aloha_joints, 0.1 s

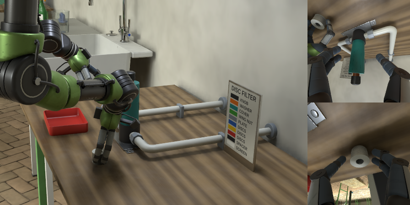R joints -18 -16 96 40 -61 131, 316 -52 28, -22 13 -97, -53 -85 1, 63, tips 0 -41 146, 12 39 146, -12 39 146. L joints -25 -29 121 -35 -50 -84, 406 92 167, 44 -44 -79, 71 71 0, 84, tips 0 51 145, 12 -50 147, -12 -50 147. Torso joints 733. Base. Camera -310 -1112 594, 58 75 -32, 80 -60 3
[-0.429, -0.503, 2.110, -0.609, -0.870, -1.458, 0.67, 0.000, 0.051, 0.145, 0.012, -0.050, 0.147, -0.012, -0.050, 0.147, -0.315, -0.283, 1.668, 0.696, -1.057, 2.289, 0.50, 0.000, -0.041, 0.146, 0.012, 0.039, 0.146, -0.012, 0.039, 0.146, 0.733, 0.000, 0.000, 0.000]

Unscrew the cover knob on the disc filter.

[-0.429, -0.503, 2.110, -0.609, -0.870, -1.458, 0.67, 0.000, 0.052, 0.146, 0.012, -0.050, 0.147, -0.012, -0.050, 0.147, -0.315, -0.285, 1.679, 0.693, -1.063, 2.294, 0.50, 0.000, -0.040, 0.146, 0.012, 0.040, 0.146, -0.012, 0.040, 0.146, 0.733, 0.000, 0.000, 0.000]
